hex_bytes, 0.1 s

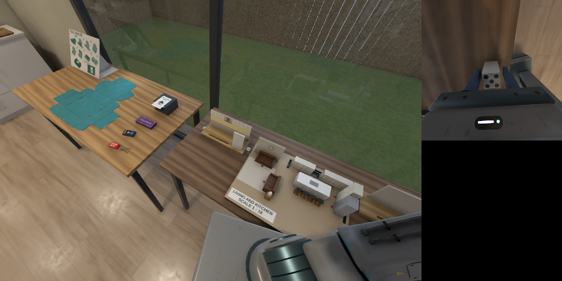R 630 746 -64, 0 100 0, -45 0 -89, 49. Base. Camera 777, 0 78 63, 100 0 0

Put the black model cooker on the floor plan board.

8018007FC800800800C92800800800
